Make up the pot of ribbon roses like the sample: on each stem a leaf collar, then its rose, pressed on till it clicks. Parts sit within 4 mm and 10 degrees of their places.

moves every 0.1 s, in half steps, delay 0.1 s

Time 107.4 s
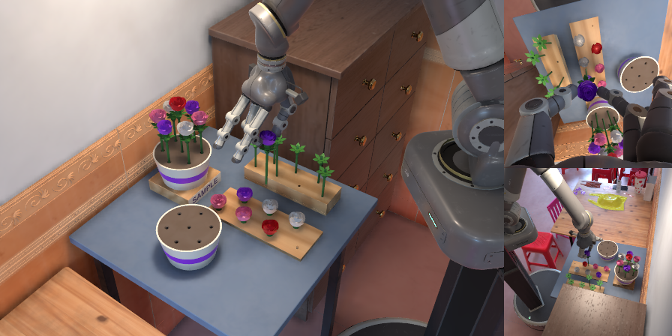C541 R504695506497600498426496433032t500471675i530614665m500526677r470618662e554553461

R406496429500482500500i500498501m500499500r500497502
R405496427499480501500t500501500i500501499r500503498
R406496426499480501500i500504497m500499500r500509493
R408496427499482501500i500505496r500509493
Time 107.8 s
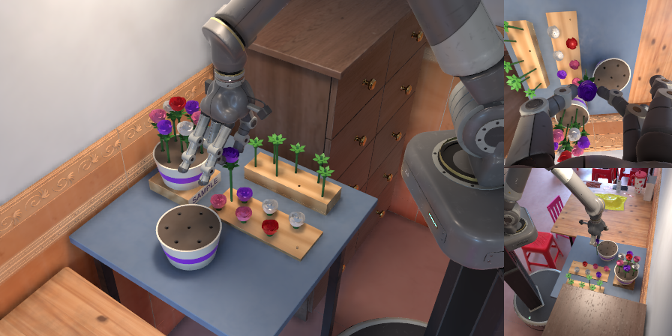C541 R483694489498600497436496423032t500471676i530612667m500527678r470612667e547557455

R408496427499482501500i500505496r500507494e460526469
R411496430500482503500i500505497m500499500
R423498441501484501500t500500499i500504497r500505496
R439498453500488500500t500500499r500505495
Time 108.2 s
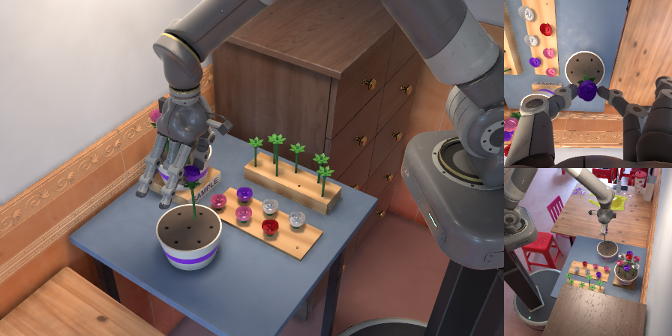C541 R463694473498600497448496415033t500471676i530619662m500527678r470617664e538562448

R459498467499492501500t500500501i500502498
R475498482499494501500m500499499r500504497
R490498493
Rt500501500
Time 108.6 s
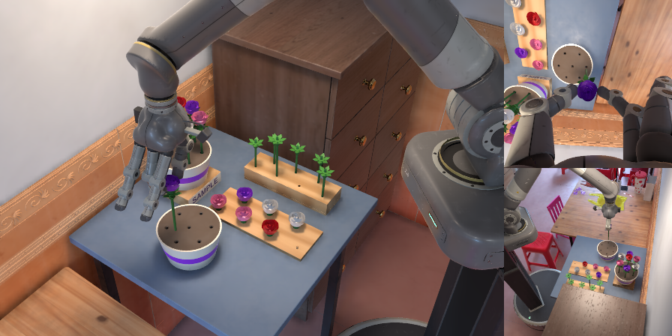C541 R455693467499600496453496412034t500470676i530618663m500527678r470618663e533567446

R500500500t500501499
Ri500504496
hold
hold
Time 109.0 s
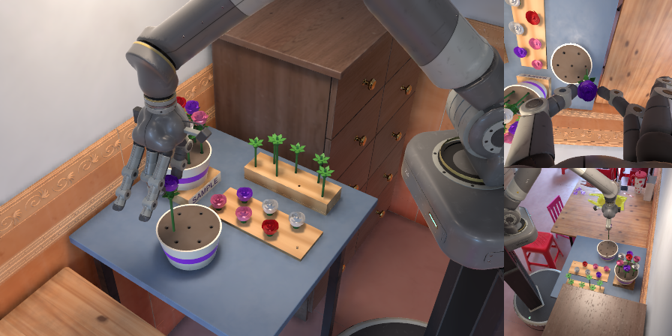C541 R455693467498600496453496412034t500470676i530618663m500527678r470620661e533567446

hold
R500506500
R499516501i500506495
R497528503501500499500
